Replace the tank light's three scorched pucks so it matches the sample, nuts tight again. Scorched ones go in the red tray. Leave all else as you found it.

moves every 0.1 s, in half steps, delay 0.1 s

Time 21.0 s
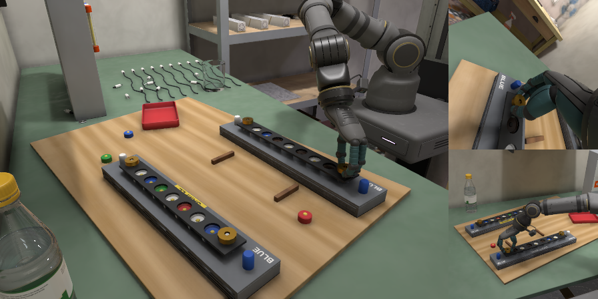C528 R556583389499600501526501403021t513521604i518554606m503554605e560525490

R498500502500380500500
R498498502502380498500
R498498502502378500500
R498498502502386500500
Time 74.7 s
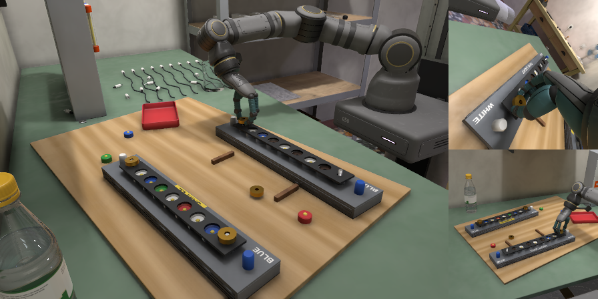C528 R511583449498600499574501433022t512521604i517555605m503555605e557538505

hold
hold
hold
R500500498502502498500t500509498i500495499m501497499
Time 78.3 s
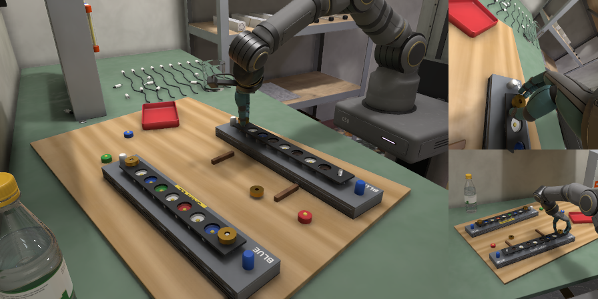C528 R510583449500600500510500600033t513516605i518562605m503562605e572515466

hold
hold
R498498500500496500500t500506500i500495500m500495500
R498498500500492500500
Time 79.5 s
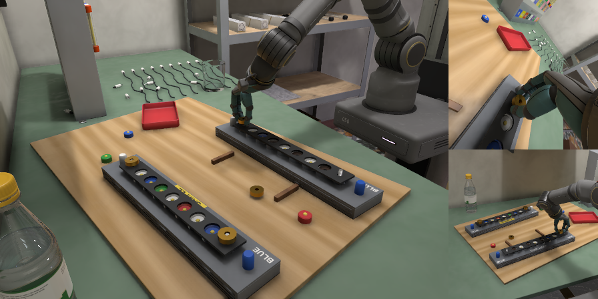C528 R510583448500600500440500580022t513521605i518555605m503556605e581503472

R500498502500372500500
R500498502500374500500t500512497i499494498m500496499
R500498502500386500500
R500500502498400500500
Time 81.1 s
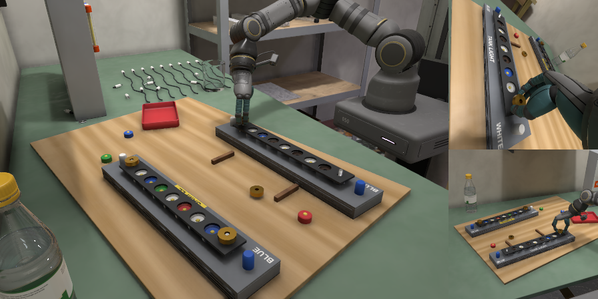C528 R510583448499600501492500400021t513522604i518556605m503556605e572522524

R500502502500370498500
R500500500500370498500
R500500500500372498500
R500498500502380498500
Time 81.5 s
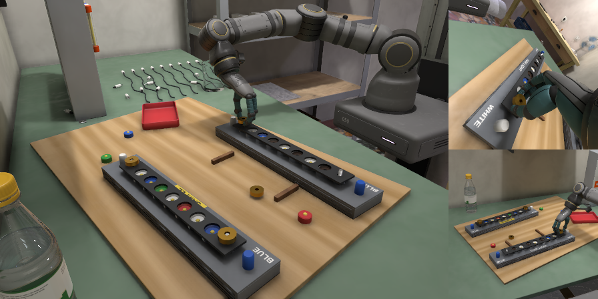C528 R510583449499600499567500425021t513522604i518556605m503556605e559536510

R500494500502416498500
R502490500502458500500
hold
hold
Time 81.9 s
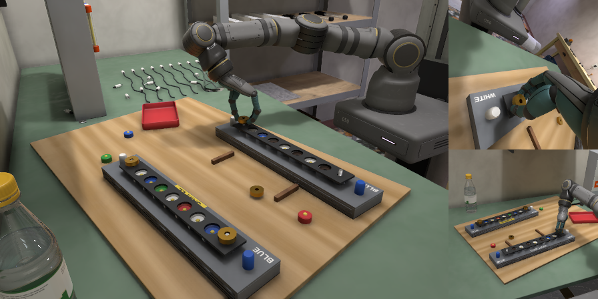C528 R510582449500600499593500464021t513522604i518556605m503556605e555540490

R500496500
hold
Rt499511497m500495498
R500498500
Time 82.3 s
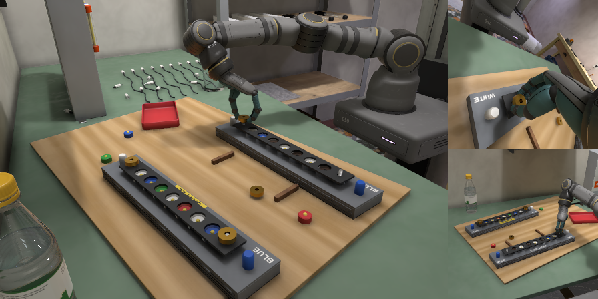C528 R510582449500600500593500464021t513522604i518556605m503556605e555540490

R500490500
R500482500
R494476504500506500500
R487476511500514500500
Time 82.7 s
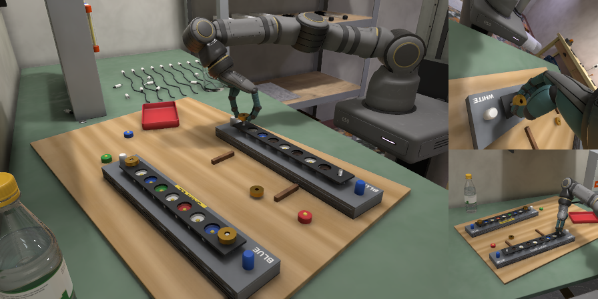C528 R510580449500600500593500464021t512522604i518556605m503556605e555539489

R481482515500536500500
R477488517500558500500
R477494519500580500500
R477496519500592500500
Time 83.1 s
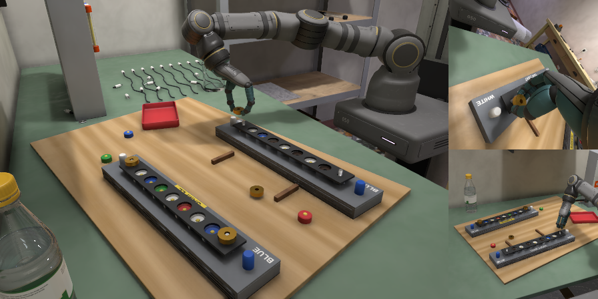C528 R507577451500600500581500442021t512522604i518556605m503556605e555538492

R477498519498602500500
R477498519498608500500e542464610
R477500519498610500500e552458597
R477498519498608500500e557452579
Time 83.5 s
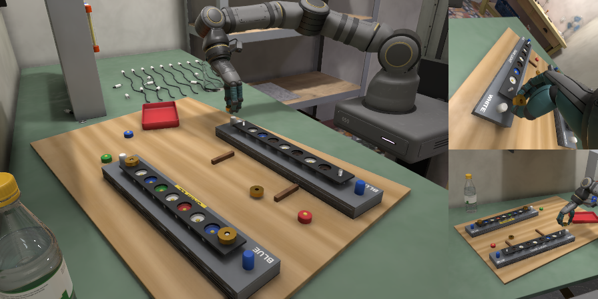C528 R503577455500600500531501405021t512522604i518556605m503556605e560532511

R477500517498600500500
R477500519500590500500
R473500520500568500500
R469502522500548502500t502511498m501494498
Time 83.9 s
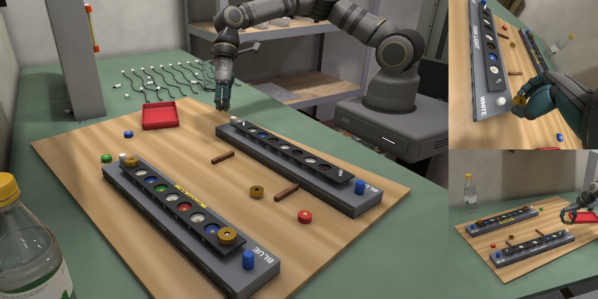C528 R498577458500600500470500404021t512522604i518556605m503556605e570523522

R460518528500526502500
R454538535
R460566530
R471584522
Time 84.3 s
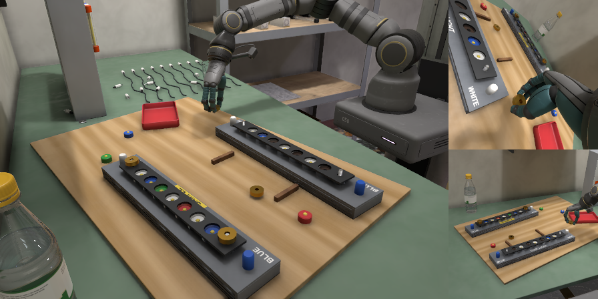C528 R491581463500600500455500411021t513522605i518555605m503556605e571521522

R487580511
R494558504
R500530500
R500512500
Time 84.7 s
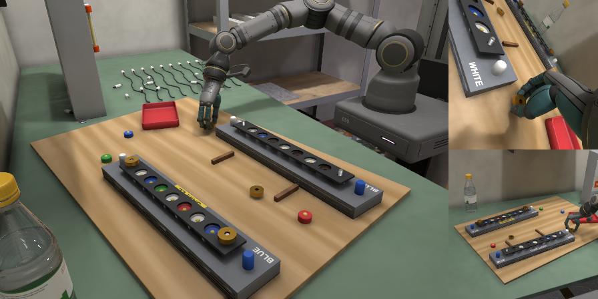C528 R488594465500600500456500410021t513522605i518555605m503556605e567529522

hold
hold
R500498500t500506498i500497499m500497499
Rt500501500i500499500m500499500
R500496500t500499500i500501500m500501500
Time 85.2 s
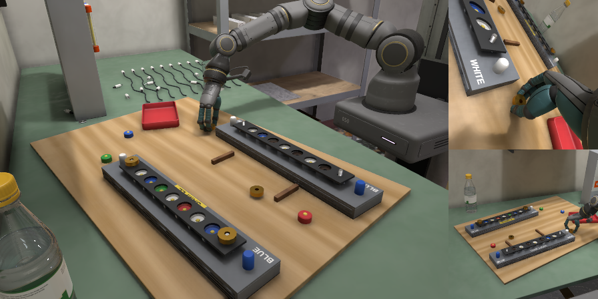C528 R489595465499600500456500410022t513522605i518556605m503556605e567529522

Rt500499500i500502500m500502500
R500488500t500498500i500503500m500503500
R500478498t500497500i500503500m500503500
R502454498t500492500i500509500m500508500
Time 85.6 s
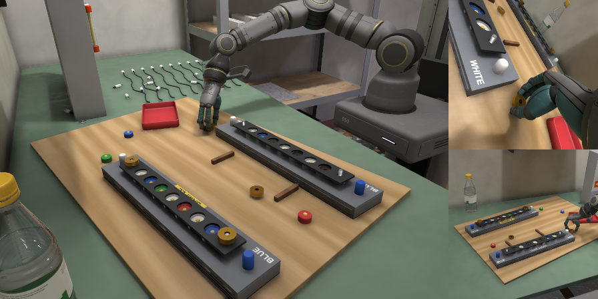C528 R489594465499600500456500410026t513520605i518558605m503558605e567529522

R506434494t500488500i500514501m500513500
R517422481t500488500m500512500e518466499
R530426464500502500500i500507500e522458497
R551448445500510500500
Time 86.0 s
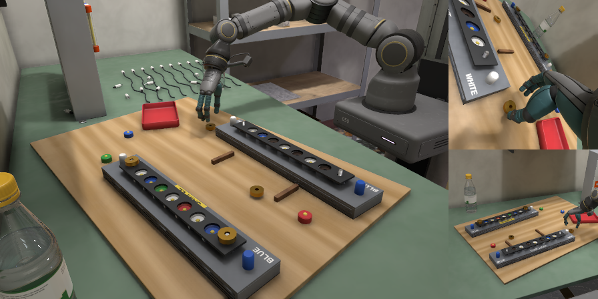C528 R490584464499600500456500410049t513509605i518570606m503570606e569524522

R566470428500520498500
R579490413500528498500
R583498409500532500500
R587500407498534500500
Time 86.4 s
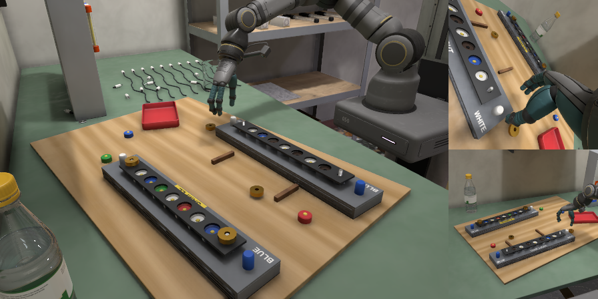C528 R500577452500600501447500415055t513505605i518573605m503573605e575512518

R587500407498534500500
R587500407498534498500t500501500
R585502407500534500500
R581504409500530500500
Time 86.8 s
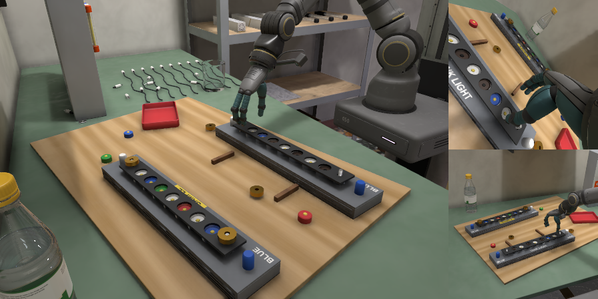C528 R516577435500600500430500429055t513505605i518573605m503573605e586497503

R575508416500524500500
R555518439498514500500
R536528462
R515524483
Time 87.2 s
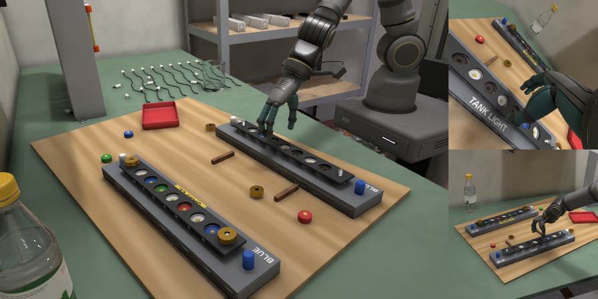C528 R530579420499600501420500440055t513506605i518573605m503573605e596491486

R506512494
hold
hold
hold
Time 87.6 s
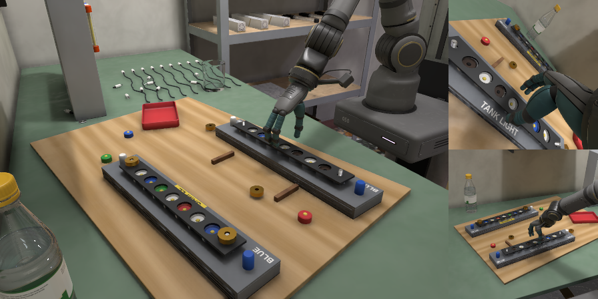C528 R532582418499600500419500441055t513506605i518573605m503573605e596492484

R498510500500502498500
R498520500
R498526500
R498524500500502500500
R498516500
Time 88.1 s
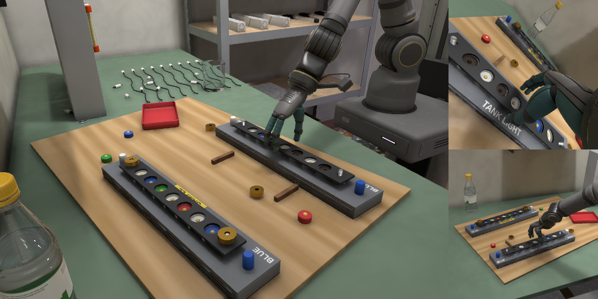C528 R532585418500600500419500442055t513506605i518573605m503573605e594492483

hold
R498502502
hold
hold
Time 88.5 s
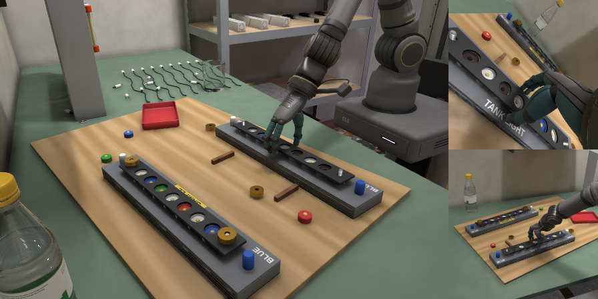C528 R532587418500600500418500442055t513506605i518573605m503573605e594493482

Rt500501500i500497500m500497500
Rt500507500i500492500m500492500
Rt500510500i500488500m500488500
Rt500510500i500488500m500488500
Ri500495500m500494500
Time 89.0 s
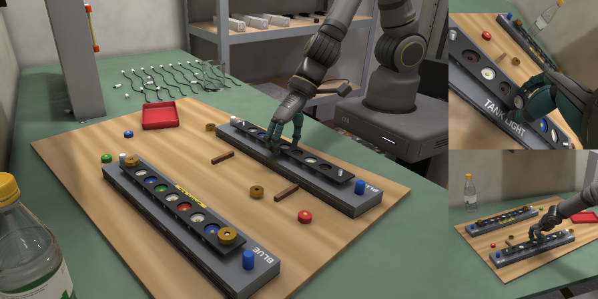C528 R532587418500600500418500442041t513511605i518564606m503564606e594493482

Rt500504499i500498499m500499499
Rt501511498i500494498m500498498
Rt501517497i499490498m501495498
hold
Rt501517497i499488498m500492498
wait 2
R500498500
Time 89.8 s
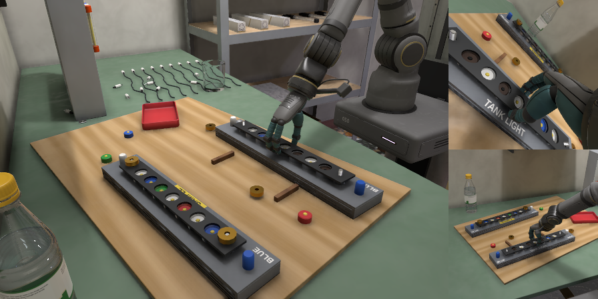C528 R532587418500600500418500442038t513512605i517563605m503563605e594493482

R500492500
R500484500
R498472502
R498464502
R498460502
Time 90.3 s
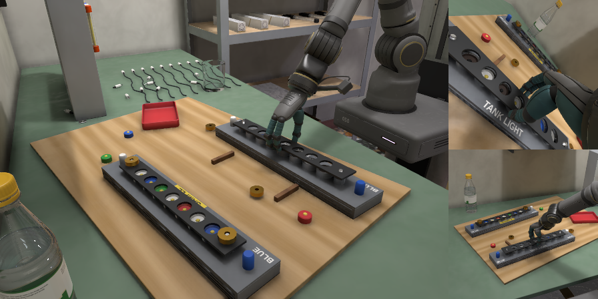C528 R532585418500600500418500442038t513512605i517563605m503563605e595492483

R500462500
R500476500
R500488500
hold
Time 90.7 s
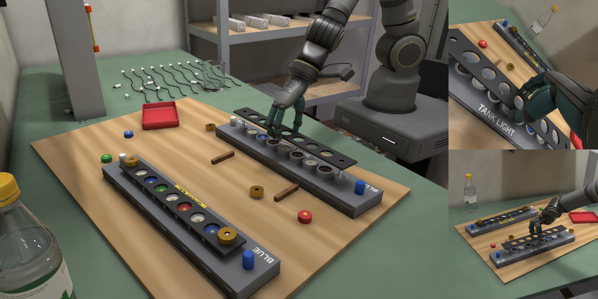C528 R532578418500600500418500442038t513512605i517563605m503563605e597491485

hold
hold
R486492497500498500500
R467488490500494500500e469514512
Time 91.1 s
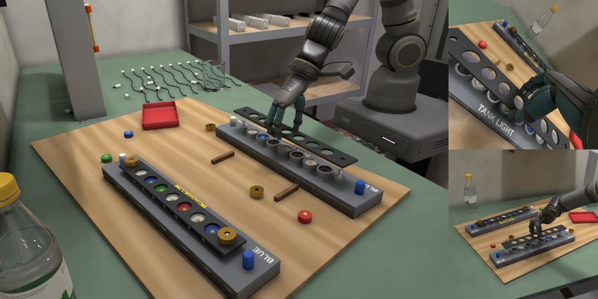C528 R532578418500600500418500442038t513512605i517563605m503563605e597491485

R443486481498490498500e439526513
R422492474498486498500e419540513
R412500471496484498500e410550507
R414512471496484500500e412560503
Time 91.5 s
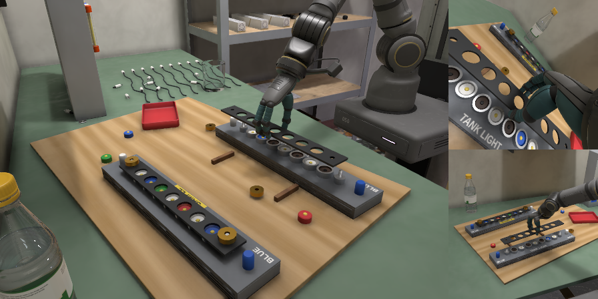C528 R523576415501600500422501438038t513512605i517563605m503563605e588495487

R428532474496486500500e422560496
R443554479498488500500
R463572488498492500500
R480578495
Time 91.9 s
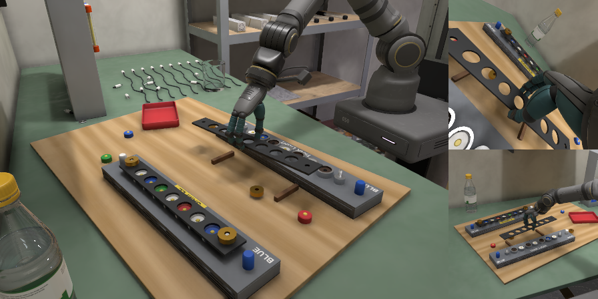C528 R510581410502600498428500431038t513512605i517563605m503563605e573506487

R492564498
R498544500
R500522500
hold
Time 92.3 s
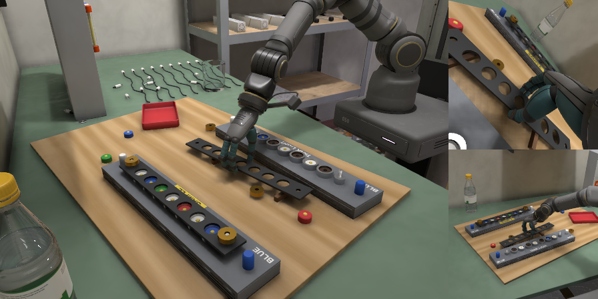C528 R507593409502600497429499430038t513512605i517563605m503563605e569511484

Rt500517497i500489498m501494499
hold
hold
Rt500509499i500494499m500497499
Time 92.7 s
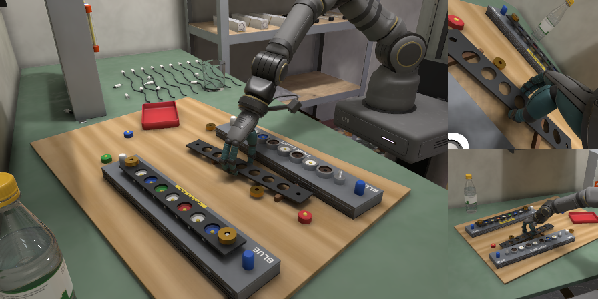C528 R507594409502600497429499430038t513512605i517563605m503563605e569511484

Rt501500500i499500500m499500500
Rt500499500i500501500m499501500
Rt500499500i500502500m500502500
R500498500t500498500i500502500m500502500
